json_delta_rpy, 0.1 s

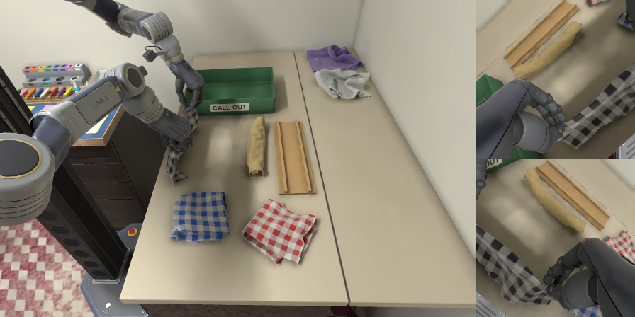R 373 -47 123, -26 7 -96, 95 19 -24, 0, tips 13 41 124, 24 50 126, 6 54 125, -10 43 56, -22 42 51. L 375 147 123, -26 -7 -96, -95 21 24, 0, tips 16 -44 122, 23 -56 125, 6 -54 124, -10 -43 56, -22 -42 51. Base. Camera 602 -631 641, -8 71 -70, 100 4 -7

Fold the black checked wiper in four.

{"right": {"position": {"x": 4.3, "y": -0.1, "z": -2.5}}, "left": {"position": {"x": 4.3, "y": 0.1, "z": -3.5}}}
